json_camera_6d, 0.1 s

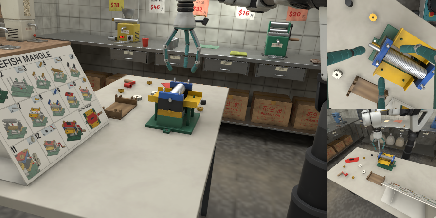R 76 -161 1117, -1 94 34, -27 32 -91, 82, tips 0 -44 199, 42 25 199, -43 25 199. Base. Camera 413, 6 -94 -34
{"arm": {"position": [0.076, -0.161, 1.117], "rotation": [0.963, 0.102, -0.249, -0.269, 0.320, -0.909], "gripper": 0.082, "thumb": [0.000, -0.044, 0.199], "index": [0.042, 0.025, 0.199], "middle": [-0.043, 0.025, 0.199]}, "base": [0.000, 0.000, 0.000]}

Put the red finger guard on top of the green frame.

{"arm": {"position": [0.076, -0.161, 1.116], "rotation": [0.963, 0.102, -0.249, -0.269, 0.320, -0.908], "gripper": 0.077, "thumb": [0.000, -0.045, 0.199], "index": [0.038, 0.023, 0.199], "middle": [-0.039, 0.023, 0.199]}, "base": [-0.001, -0.001, 0.000]}
